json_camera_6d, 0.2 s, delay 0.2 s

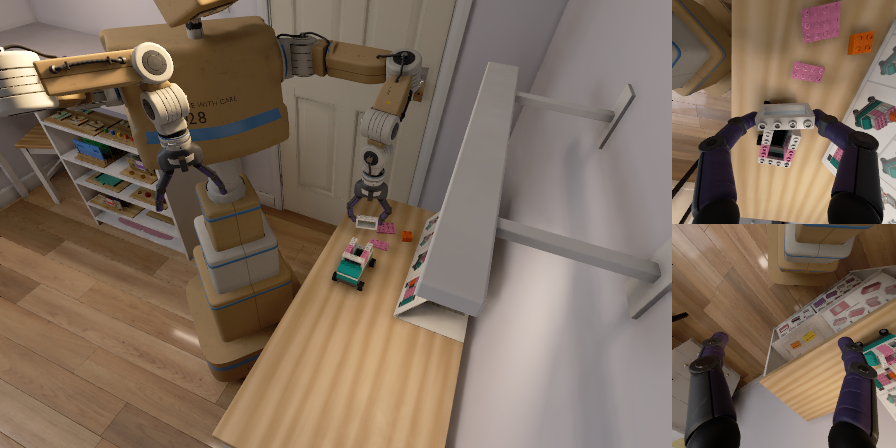R -341 -63 874, -5 72 70, 89 -29 36, 126, tips 0 -74 146, 0 74 147. L 91 -13 1089, -5 71 70, 99 13 -7, 57, tips 0 38 146, 0 -35 146. Base. Camera 1660, 5 -72 -70
{"right": {"position": [-0.341, -0.063, 0.874], "rotation": [-0.458, -0.636, 0.621, 0.887, -0.288, 0.360], "gripper": 0.126, "thumb": [0.000, -0.074, 0.146], "index": [0.000, 0.074, 0.147]}, "left": {"position": [0.091, -0.013, 1.089], "rotation": [0.145, -0.686, 0.713, 0.988, 0.134, -0.071], "gripper": 0.057, "thumb": [0.000, 0.038, 0.146], "index": [0.000, -0.035, 0.146]}, "base": [0.000, 0.000, 0.000]}

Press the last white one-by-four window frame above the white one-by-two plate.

{"right": {"position": [-0.341, -0.063, 0.874], "rotation": [-0.458, -0.636, 0.621, 0.887, -0.289, 0.359], "gripper": 0.126, "thumb": [0.000, -0.074, 0.146], "index": [0.000, 0.074, 0.147]}, "left": {"position": [0.086, 0.006, 1.061], "rotation": [0.395, -0.622, 0.676, 0.917, 0.306, -0.255], "gripper": 0.042, "thumb": [0.000, 0.012, 0.139], "index": [0.000, 0.002, 0.134]}, "base": [0.000, 0.000, 0.000]}
